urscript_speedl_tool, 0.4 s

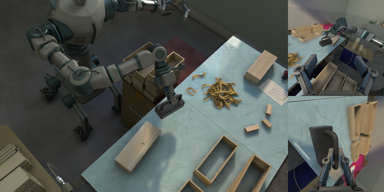R 212 942 620, 38 75 -54, 43 -66 -62, 11. L 216 800 1000, -23 23 -95, -97 -14 20, 96. Camera 1809, 8 83 56, 100 -9 0

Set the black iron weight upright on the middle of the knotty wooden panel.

speedl(in_tool([-0.212, 0.073, -0.001, -0.02, 0.24, -0.26]), a=5) # right
rq_move(255) # right
speedl(in_tool([0.000, 0.003, 0.001, 0.00, 0.00, 0.00]), a=5) # left
rq_move(0) # left
